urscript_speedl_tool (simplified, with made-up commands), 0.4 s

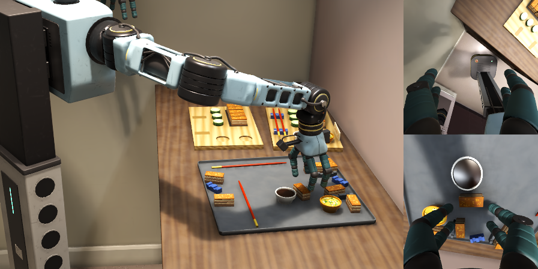R 287 733 1311, 8 100 3, -37 0 93, 59, tips 19 -38 131, 19 38 131, -19 38 131, -19 -38 131. L -264 454 1899, 0 100 0, 65 0 -76, 112, tips 19 66 131, 19 -66 131, -19 -66 131, -19 66 131. Base. Camera 789, 1 43 90, 100 -2 0

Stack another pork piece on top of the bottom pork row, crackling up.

right: speedl(in_tool([-0.001, 0.002, 0.019, -0.01, -0.02, -0.02]), a=5)
right: rq_move(119)
right: set_thumb([0.000, 0.000, 0.000])
right: set_index([0.000, 0.000, 0.000])
right: set_middle([0.000, 0.000, 0.000])
right: set_ring([0.000, 0.000, 0.000])
left: speedl(in_tool([0.000, 0.000, 0.000, 0.00, 0.00, 0.00]), a=5)
left: rq_move(0)
left: set_thumb([0.000, 0.000, 0.000])
left: set_index([0.000, 0.000, 0.000])
left: set_middle([0.000, 0.000, 0.000])
left: set_ring([0.000, 0.000, 0.000])
set_base([0.000, 0.000, 0.000])
